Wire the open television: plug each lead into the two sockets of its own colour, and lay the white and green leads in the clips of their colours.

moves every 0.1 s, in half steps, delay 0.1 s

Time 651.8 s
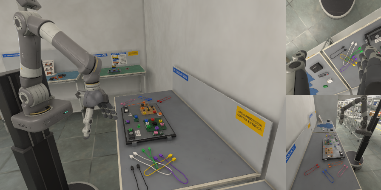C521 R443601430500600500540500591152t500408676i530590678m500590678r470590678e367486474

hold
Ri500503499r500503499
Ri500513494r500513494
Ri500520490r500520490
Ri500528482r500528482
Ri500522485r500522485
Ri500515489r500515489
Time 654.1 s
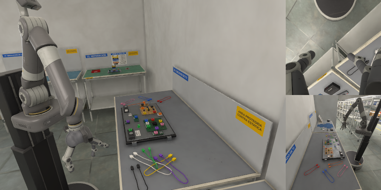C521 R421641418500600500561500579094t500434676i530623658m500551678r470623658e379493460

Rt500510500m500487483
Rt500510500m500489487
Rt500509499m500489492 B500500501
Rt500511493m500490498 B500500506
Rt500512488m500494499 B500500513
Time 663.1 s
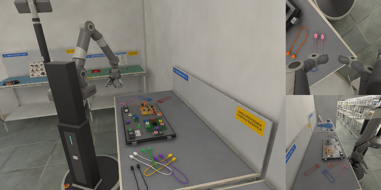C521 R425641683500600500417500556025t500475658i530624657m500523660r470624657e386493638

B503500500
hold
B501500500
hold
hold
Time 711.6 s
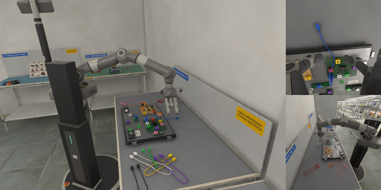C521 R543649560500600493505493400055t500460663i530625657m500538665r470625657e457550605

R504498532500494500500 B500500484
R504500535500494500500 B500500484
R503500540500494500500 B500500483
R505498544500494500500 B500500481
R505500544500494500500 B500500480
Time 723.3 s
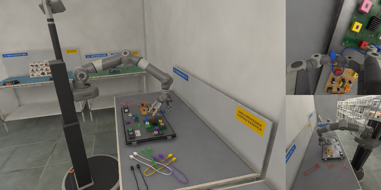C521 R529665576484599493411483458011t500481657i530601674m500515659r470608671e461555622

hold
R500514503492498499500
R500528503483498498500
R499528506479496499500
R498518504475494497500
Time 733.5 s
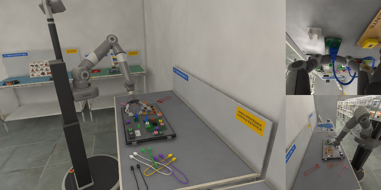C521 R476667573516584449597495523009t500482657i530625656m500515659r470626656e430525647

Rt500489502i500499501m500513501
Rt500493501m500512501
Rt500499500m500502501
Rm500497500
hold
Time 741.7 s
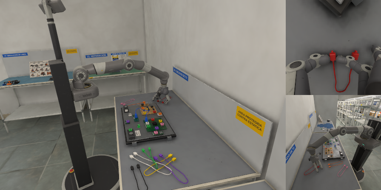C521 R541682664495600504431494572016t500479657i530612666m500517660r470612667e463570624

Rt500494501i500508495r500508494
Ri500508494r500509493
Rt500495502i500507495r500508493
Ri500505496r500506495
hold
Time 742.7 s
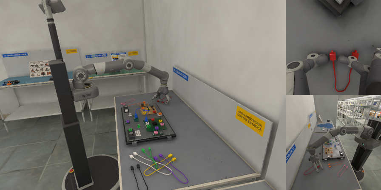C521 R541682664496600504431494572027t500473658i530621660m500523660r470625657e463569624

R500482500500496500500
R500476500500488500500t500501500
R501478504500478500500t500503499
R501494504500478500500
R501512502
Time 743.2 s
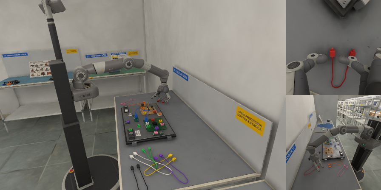C521 R541677664496600503423494564027t500473659i530622660m500523660r470625657e463567624

R500524500501498502500
R500522500
R500516500
hold
hold
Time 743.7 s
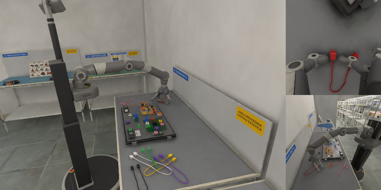C521 R541682664495600504422494562025t500475657i530622660m500523660r470624657e463571624

Rt500503500i500503497m500496500
Rt500504500m500495500
hold
Rt500503500m500495500
Rt500503500m500495500
hold
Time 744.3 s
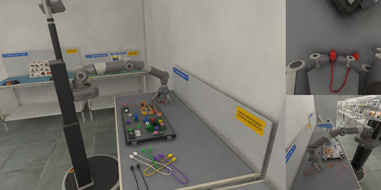C521 R541682664495600504422494562015t500479657i530621660m500517660r470624657e463571625

Rt500499501m500499500
Rt500500499i500502498m500497498r500498502
Rt500503498i500499501m500493496r500494505
Rt500504498i500495504m500491495r500493506
Ri500492506m500492496r500492506
Rt500505499i500492506m500492497r500492506
Ri500492506r500492506
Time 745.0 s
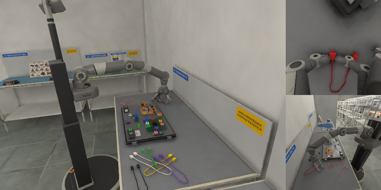C521 R541682665495600504422494562011t500479657i530616664m500514659r470618663e463571625

Rt500506498i500492505r500492505
Ri500495503m500491496r500492505
R500500500i500497502r500492505
R502490499i500494503r500492505
R502478499i500494504r500492505
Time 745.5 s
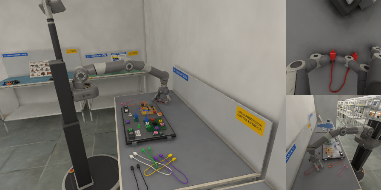C521 R541682665494600504422493562011t500480657i530609669m500514660r470608669e463571624

R500468497499508498500
R498462497499520498500i500496502r500496502
R494460495500536500500i500499500
R492462493501548502500
R490468490503558500500i500498501r500498501
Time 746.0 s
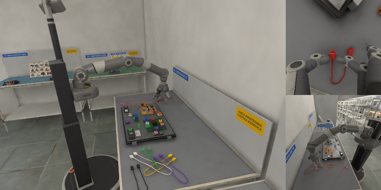C521 R540674664496600505432494573011t500480657i530601674m500514660r470599675e462562624

R488472491503566500500
R487472490503568500500i500496502
R488472491501568502500
R490474490501568502500
R488474491501568502500i500498501r500499500
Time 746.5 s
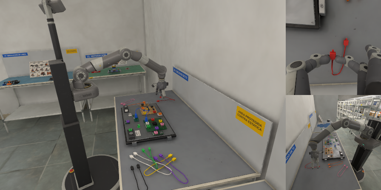C521 R537665661500600508488492599011t500480657i530599675m500514660r470598676e458547623

R487474490501568502500e474460519
R486476488501568502500
R484480489500566500500r500498501
R482486486500566500500
R480492483500568500500
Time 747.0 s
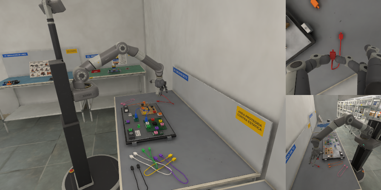C521 R534659658505600508551490585011t500480657i530597676m500514660r470596676e452536627

R480498483500568500500
R480504483499568498500
R481508484500568497500
R483514488500568497500
R486520488499568498500
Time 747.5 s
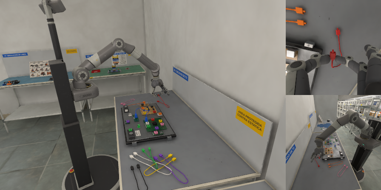C521 R528659654510599504593489536011t500480657i530597676m500514660r470595677e445530634

R488524491500568500500
R490526493499568498500
R490528493499566498500
R490530493499562498500
R492530493499550498500
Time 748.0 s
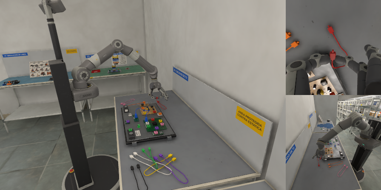C521 R525665651512599496595488471011t500480657i530597676m500514660r470595677e440535645

R495528496499536498500
R496522498499520498500
R499516498499510498500
hold
R500502500
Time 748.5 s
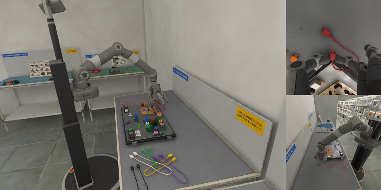C521 R524672650511599492581486444011t500480657i530597676m500514660r470595677e439542651

hold
R500500500
R500500500503500500500
hold
R500500500500500500500
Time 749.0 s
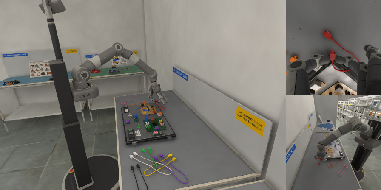C521 R524673650511599492581487443011t500480657i530597676m500514660r470595677e440542651

R500502500497500502500
R500512500488502507500
R499522498485502506500
R497528500499500496500
R498522497517496482500
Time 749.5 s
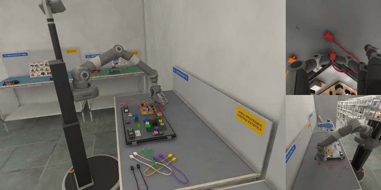C521 R524675649507599486581486444011t500480657i530597676m500514660r470595677e440548654

R498514494528494474500
R498510497529494473500e522436430
R499504498524496479500e527450427
R498502497519496486500
R499502496516496488500
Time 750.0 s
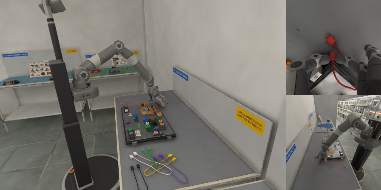C521 R524679650527596506581481444011t500480657i530597676m500514660r470595677e443536642

R502502496516496488500
R499502496517496490500
R499500496516496491500
R501500494516496491500
R500498497516498491500
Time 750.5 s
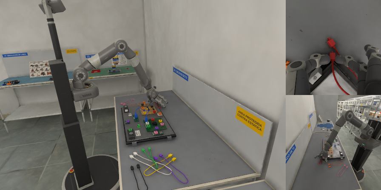C521 R524679650536591520581481444011t500480657i530597676m500514660r470595677e454531615

R502498496516498491500
R503498498514496489500
R503498498518496487500e517548377
R502498496520496487500
R502498496514496492500
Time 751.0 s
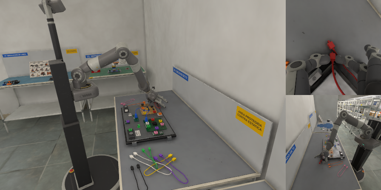C521 R524679650543584533580480444011t500480657i530597676m500514660r470595677e460539584

R503498498
hold
R502500499502500499500
hold
R500500497
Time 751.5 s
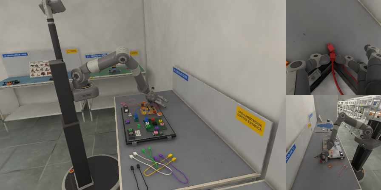C521 R524679650546580538581481444011t500480657i530597676m500514660r470595677e461544574

hold
R502490499t500512494i500502498m500482489r500505497
R503476500t500519489i500503498m500472480
R502454503t500522486i500501499m500467475r500503498
R501432504500502500500t500522486i500499501m500466475r500499500
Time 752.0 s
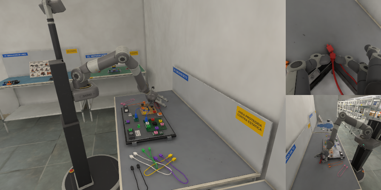C521 R525676650546580539581481444010t500481657i530598675m500514659r470598675e460542574

R498436501496502508500i500497501r500497501
R500456500495502516500i500497501
R504468505494502519500r500498501
R505470504493502520500
R504466502493504520500
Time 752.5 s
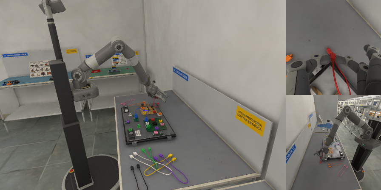C521 R525663651539585536581487443009t500481657i530595676m500513660r470596675e452524589

R504464502493504520500
R504466502493502520500
R503468500493502520500
R503442498490504520500e476484538
R505404496489504518500
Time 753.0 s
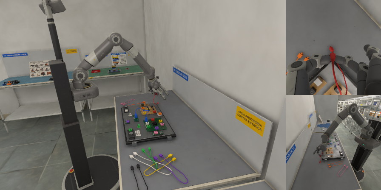C521 R525653651522593530581500441009t500481657i530595676m500513660r470595676e444517613

R504384492494506505500
R503386490498508487500
R509406476497514480500
R521430459493522480500
R539460435490534487500
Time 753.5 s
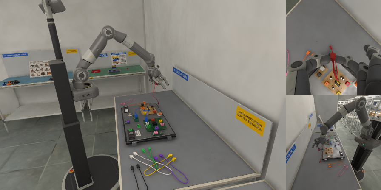C521 R527625648526594524575496434009t500481657i530595676m500513660r470595676e430504615

R552484416488544494500
R556498402487550500500
R558502398490552503500
R561504398491554504500
R561506396493554508500
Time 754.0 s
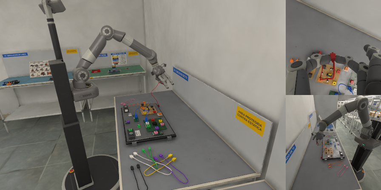C521 R540620624536593501542485410009t500481657i530595676m500513660r470595676e430507622

R561506396498554507500
R562504393499554506500
R560504394502552506500
R559504395506552505500
R541504401510552507500
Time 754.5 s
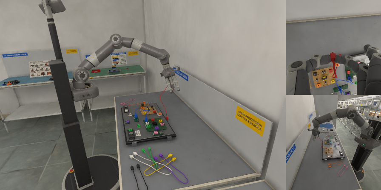C521 R557621594524596484493485401009t500481657i530595676m500513660r470595676e447525622

R516502412513552510500
R477496430514554512500
R439496446515554516500
R410492458519552521500
R391494462521554524500
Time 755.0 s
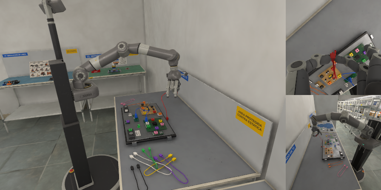C521 R555621572505599488445492417009t500481657i530595676m500513660r470595676e458537608

R385494464522554526500
R383494465523554527500
R387500467524552525500
R394510470523548520500
R412532474519540516500
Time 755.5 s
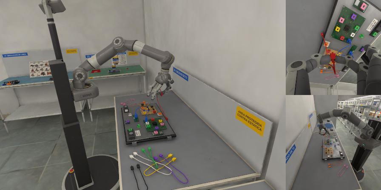C521 R525620563483598513412491454009t500481657i530595676m500513660r470595676e454527601

R436556481516530511500
R460586490510520507500
R481608494505510504500
R492612499501506502500
R496606501500504500500
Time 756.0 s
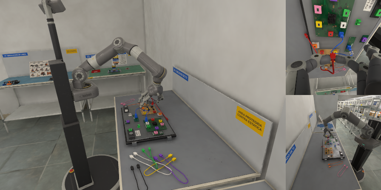C521 R509638559480593530404487477009t500481657i530595676m500513660r470595676e456531596

R497588500502502499500
R499570498
R500546500
R498526501
R498510501499502498500
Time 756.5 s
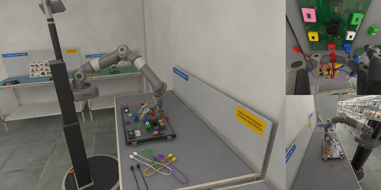C521 R509661558481593532403487478009t500481657i530595676m500513660r470595676e462543594

hold
hold
hold
R500500500
R502504499493500498500
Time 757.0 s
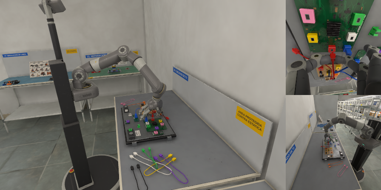C521 R509662558481593531403488479009t500481657i530595676m500513660r470595676e462544595

R502510499488500497500
R501510502
R501508502497500500500
R500506500
R500504503
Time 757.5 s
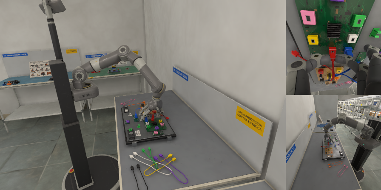C521 R509664558483595526403488480009t500481657i530595676m500513660r470595676e462544598

R500506503
R500508503
hold
R500506503
hold
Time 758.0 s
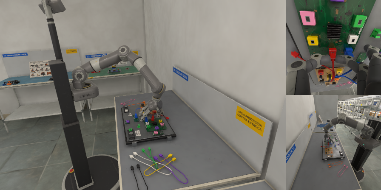C521 R509665558483595526403488480009t500481657i530595676m500514660r470595676e463544598

hold
R500512503
R500516503
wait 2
R498520504
R498526504
